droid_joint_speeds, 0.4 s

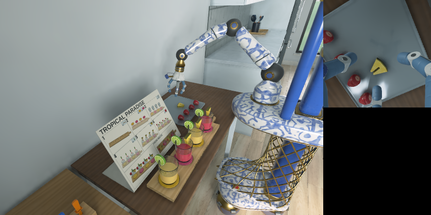R joints 8 44 35 88 -20 48 88, 579 181 128, 7 17 -98, 53 -84 -11, 73, tips 0 -44 147, 38 22 146, -39 22 147. Torso joints 590. Base. Camera 16 1149 691, 49 -70 -52, -83 -56 -4

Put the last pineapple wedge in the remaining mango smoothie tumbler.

[-0.15, 0.24, -0.22, -0.18, -0.22, 0.19, 0.21, 0.49, 0.000, 0.000, 0.000, 0.000, 0.000, 0.000, 0.000, 0.000, 0.000, 0.000, 0.000, 0.000, 0.000]
